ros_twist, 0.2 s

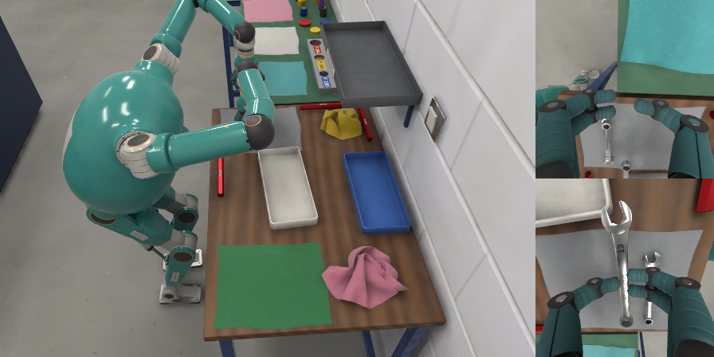R 397 45 60, 3 -1 -100, -100 2 -3, 7, tips 0 -14 130, 12 11 131, -12 10 131. L 392 281 68, 0 1 -100, 100 -2 0, 22, tips 0 20 130, 12 -19 131, -12 -19 131. Base. Camera 374 -1099 1045, 4 67 -74, 100 -8 -1

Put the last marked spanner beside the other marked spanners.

right_twist: {linear: {x: -0.099, y: 0.115, z: -0.005}, angular: {x: -0.01, y: 0.06, z: -0.03}}
right_gripper: {position: 0.000}
right_thumb: {thumb_x: 0.000, thumb_y: 0.000, thumb_z: 0.000}
right_index: {index_x: 0.000, index_y: 0.000, index_z: 0.000}
right_middle: {middle_x: 0.000, middle_y: 0.000, middle_z: 0.000}
left_twist: {linear: {x: 0.000, y: 0.000, z: 0.000}, angular: {x: 0.00, y: 0.00, z: 0.00}}
left_gripper: {position: 0.022}
left_thumb: {thumb_x: 0.000, thumb_y: 0.000, thumb_z: 0.000}
left_index: {index_x: 0.000, index_y: 0.000, index_z: 0.000}
left_middle: {middle_x: 0.000, middle_y: 0.000, middle_z: 0.000}
cmd_vel: {linear: {x: 0.000, y: 0.000}, angular: {z: 0.00}}
